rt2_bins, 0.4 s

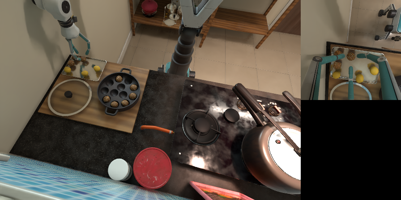R 324 -628 73, 0 -5 -100, 46 89 -5, 47, tips 0 -30 199, 26 15 200, -25 15 199. Base. Camera 909 -160 759, -46 -4 -89, -13 99 2

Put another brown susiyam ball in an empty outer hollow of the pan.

0 128 128 118 128 128 128 187 128 128 128 128 128 128 128 128 128 128 128 128
